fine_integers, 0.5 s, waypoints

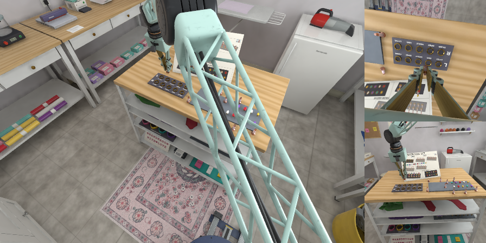R 785 803 122, 23 -2 -97, 1 100 -2, 11. Camera 44 248 777, 52 31 -80, 51 -86 0
78510,80287,12150,59,29144,-279,1137

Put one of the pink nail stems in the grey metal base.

79116,86352,8139,20,28975,-4,37
